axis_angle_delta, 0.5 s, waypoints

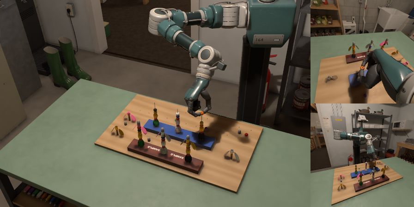R 604 -269 156, 35 29 -89, 57 -82 -4, 2, tips 18 33 106, 18 57 108, 6 43 68, -10 41 61, -22 40 55. Base. Camera 1659 -247 1054, -77 -14 -62, -13 99 -6

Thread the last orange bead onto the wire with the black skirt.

position: 0.0 0.0 -2.4; rotation: -0.33 0.53 -0.78 0.1; gripper: 0.1; thumb: 0.0 0.1 -0.1; index: 0.0 -0.3 -0.1; middle: 0.0 0.0 0.0; ring: 0.0 0.0 0.0; little: 0.0 0.0 0.0
